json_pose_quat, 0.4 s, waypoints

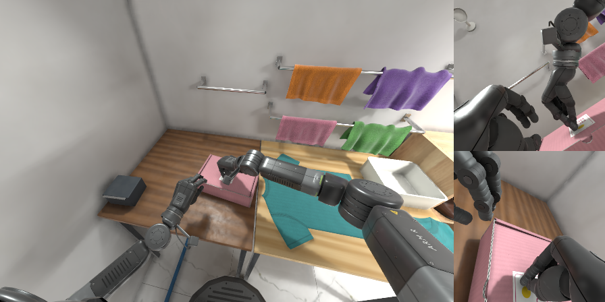R 520 89 857, 10 11 -99, 61 78 14, 0, tips 7 47 122, 18 44 123, 7 44 73, -10 40 65, -21 40 59. L 425 160 909, 82 -24 -51, -49 15 -86, 15, tips 15 -31 124, 24 -62 125, 6 -62 125, -10 -40 66, -22 -39 59. Base. Head 8 42. Camera 81 12 1427, 72 10 -68, 14 -99 0
{"right": {"position": [0.520, 0.089, 0.857], "rotation": [0.028, 0.324, 0.943, 0.067], "gripper": 0.000, "thumb": [0.007, 0.047, 0.122], "index": [0.018, 0.044, 0.123], "middle": [0.007, 0.044, 0.073], "ring": [-0.010, 0.040, 0.065], "little": [-0.021, 0.040, 0.059]}, "left": {"position": [0.425, 0.160, 0.909], "rotation": [0.297, -0.520, 0.697, -0.393], "gripper": 0.015, "thumb": [0.015, -0.031, 0.124], "index": [0.024, -0.062, 0.125], "middle": [0.006, -0.062, 0.125], "ring": [-0.010, -0.040, 0.066], "little": [-0.022, -0.039, 0.059]}, "base": [0.000, 0.000, 0.000], "head": [0.140, 0.735]}

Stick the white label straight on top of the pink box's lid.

{"right": {"position": [0.520, 0.098, 0.851], "rotation": [0.025, 0.324, 0.944, 0.065], "thumb": [0.014, 0.043, 0.124], "index": [0.017, 0.050, 0.126], "middle": [0.006, 0.044, 0.074], "ring": [-0.010, 0.040, 0.066]}, "left": {"rotation": [0.296, -0.521, 0.697, -0.393], "gripper": 0.016, "index": [0.024, -0.061, 0.125], "little": [-0.021, -0.039, 0.059]}}
